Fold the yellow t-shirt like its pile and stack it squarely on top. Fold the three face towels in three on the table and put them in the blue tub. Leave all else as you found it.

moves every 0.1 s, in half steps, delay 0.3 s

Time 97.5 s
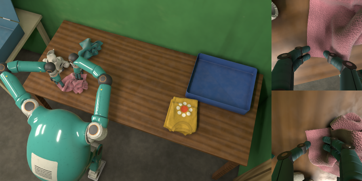C562 R382937511500600500483500401030t500476645i512522646m488523646e438873463 L342936492500600500574500433033t500526646i512475647m488476647e269869484

hold
Rm500500501 Lt500499499
Rt500502500i500499500m500498500 Lt500497500i500503501m500502500
R499506498t500506498i500496499m500496499 L500506500t500493498i500504499m500505499
R499506496t500514495i500490497m500490497 L503506497t500487496i500509497m500510497
R499506496t500521492i500484495m500484495 L505506496t500480492i500516495m500516495
R500504497t500520492i500484495m500484495 L505504496t500479491i500517495m500517494
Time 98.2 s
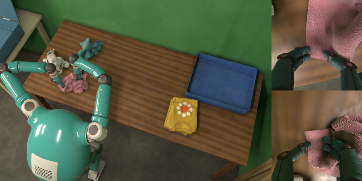C562 R382939511500600500484500401029t500476645i512522646m488523646e438873463 L342938492500600501574500433032t500525645i512476646m488476647e269870484

R499502496t500515494i500487496m500487496 L503502497i500514496m500514495
R499502496t500509497i500490497m500491497 L505500496t500489496i500510497m500510497
R499500496m500492498 L505500496m500510497
R500502494t500509497i500490497m500491498 L505500496t500489496i500510497m500511497
R499502493t500511496i500489496m500491497 L505500496t500488495m500512496
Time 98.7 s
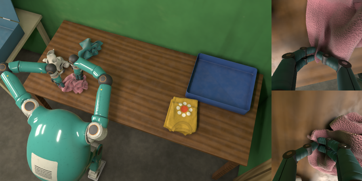C562 R382940510500600500484500401000t500495639i512509643m488508642e439873463 L343938492500600500574500433001t500507640i512489643m488490643e270870485

Rt500512495i500488496m500490496 L505502496t500487494i500512496m500513495
R499502496t500513494i500487495m500489496 L505502496t500486493
R499504496m500488495 Li500513495m500514494
R499504496m500489496 L503502497
Rt500512494i500488495m500490496
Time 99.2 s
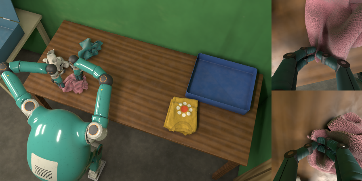C562 R381940509500600500483500401000t500495641i512508644m488507644e440873462 L344938491500600500574500433000t500506641i512489644m488489644e271870486

Rt500511495i500489495m500491496 Lt500486493
Rt500513494i500488495m500490496
Rt500515493i500486494m500488495
Rt500515492i500485493m500488494 Lm500515494
Rt500516492m500487494
Rt500516491 Li500514494
Ri500485493 Lt500485492
Ri500484492m500490495
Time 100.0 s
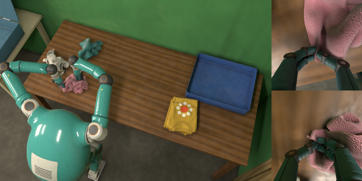C562 R381939508500600500483500401000t500495642i512507645m488506644e440872462 L344938490500600500574500433000t500506642i512490644m488489645e272870486

Rt500515491
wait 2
R500488497 L500488500500504500500
R502470496 L498474501500506500500
R502460496 L500466503500508500500
R502460496 L500464503500510500500
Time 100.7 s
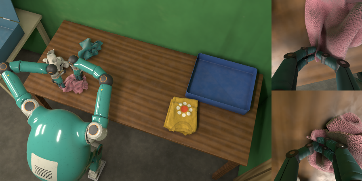C562 R381939508500600500483500401000t500497642i512507645m488500642e440873462 L344938490500600500574500433000t500506642i512490644m488489645e272870486

R505460496 L501464502500510500500e500482494
R505458496 L501464502498510501500
R510452487500502500500 L502454506500516500500
R515446477500504500500 L503444510500526500500
R518440474500504500500 L503440510500530500500
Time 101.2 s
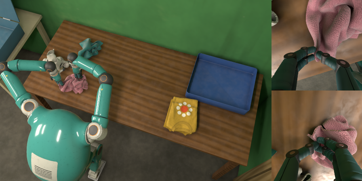C562 R382929507500600500483500401000t500497642i512507645m488501642e441868461 L344929491500600500568500427000t500507642i512490644m488490645e271867485

R518440474499504498500 L503440510498530501500
R516440473499504498500 L503440510498530501500
R519442473500506500500 L503440510500530500500
R519442473 L502440509500530500500
R518442474500504500500 L503438510500530500500e513480500
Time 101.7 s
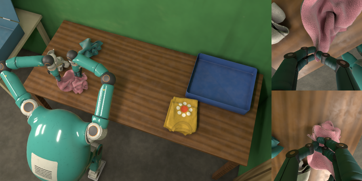C562 R386914501500600500480500402000t500497642i512507645m488501642e445859457 L345914493500600500549500413000t500506642i512490644m488490645e272863484

R518442474499506498500 L503440510500530500500e516478500
R518440474 L503440510500530500500
R516440473498504501500 L503440510500530500500m500515493
R519442473498506501500 L505440509500530500500
R519442473 L505440509500530500500
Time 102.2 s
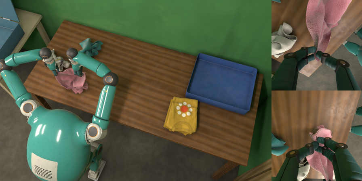C562 R391898494500600500475500403000t500497642i512507645m488501642e451851452 L346897496500600500522500402000t500506642i512490644m488490645e276859484

R518442474500504500500 L503440510500530500500
R518442474500504500500 L503440510500530500500
R516444476500504500500 L502444509501528502500e523474499
R510466484 L502464506501518502500
R503488495499502498500
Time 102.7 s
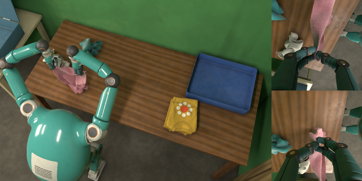C562 R396882487500600500472500404000t500497641i512507645m488501642e455844446 L347881498500600500494500400000t500506642i512490644m488490645e281855486

hold
hold
hold
hold
hold
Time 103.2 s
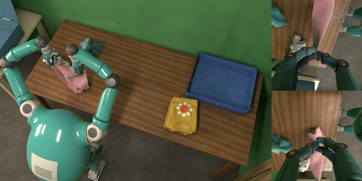C562 R397876484500600500470500405000t500497641i512507645m488501642e455840443 L347875500500600500483500401000t500506642i512490644m488490645e284851486

hold
hold
hold
hold
hold
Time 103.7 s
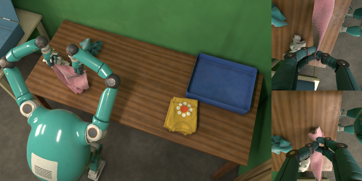C562 R398876484500600500470500405000t500497641i512507645m488501642e455840444 L347875500500600500483500401000t500506642i512490644m488490645e284851486

hold
hold
hold
hold
hold
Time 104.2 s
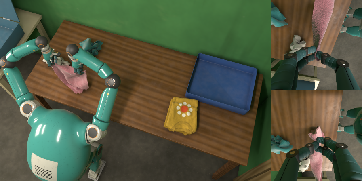C562 R398876484500600500470500405000t500497641i512507645m488501642e455840444 L347875499500600500483500401000t500506642i512490644m488490645e284851486

hold
hold
hold
hold
hold
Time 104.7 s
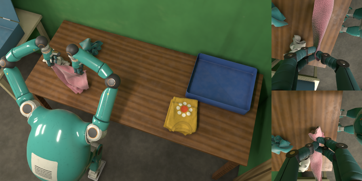C562 R398876484500600500470500405000t500497641i512507645m488501642e455840444 L347875499500600500483500401000t500506642i512490644m488490645e284851486

hold
hold
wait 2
R513474491509500498500e512480480 L509472495506504498500e506480492
R530448483515502495500 L519446492515508495500e514462486
R537436476519502494500 L525434486519510494500e519456482
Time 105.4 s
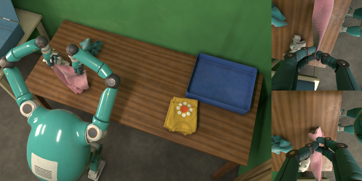C562 R398876484500600500470500405000t500497641i512507645m488501642e455840444 L347875499500600500483500401000t500506642i512490644m488490645e284851486

R537438479518502493500 L525438486519510497500e520458480
R534438481518502493500 L522438489517508496500e520460480
R534438481518502493500t500514492 L522438489519508494500e519460479
R534438479518502493500 L522438489519510494500e519462479
R534438479516502494500 L523442491517510496500e520466480
